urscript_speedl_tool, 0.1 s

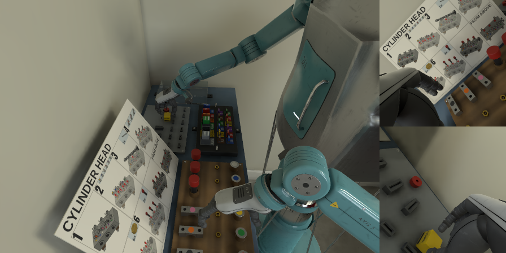R -102 605 816, 2 98 19, -100 1 7, 19, tips 15 23 124, 15 71 125, 7 44 74. L 90 500 266, 3 100 0, 100 -3 -8, 96, tips 15 12 123, 21 -106 124, 4 -106 125. Base. Camera 647, 0 64 77, 100 0 0

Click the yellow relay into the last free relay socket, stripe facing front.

speedl(in_tool([-0.001, -0.006, 0.000, 0.00, -0.64, 0.04]), a=5) # right
rq_move(203) # right
set_thumb([0.000, 0.000, 0.000]) # right
set_index([0.000, 0.000, 0.000]) # right
set_middle([0.000, 0.000, 0.000]) # right
speedl(in_tool([0.000, 0.000, 0.000, 0.00, 0.00, 0.00]), a=5) # left
rq_move(0) # left
set_thumb([0.000, 0.000, 0.000]) # left
set_index([0.000, 0.000, 0.000]) # left
set_middle([0.000, 0.000, 0.000]) # left
set_base([0.000, 0.000, 0.00])
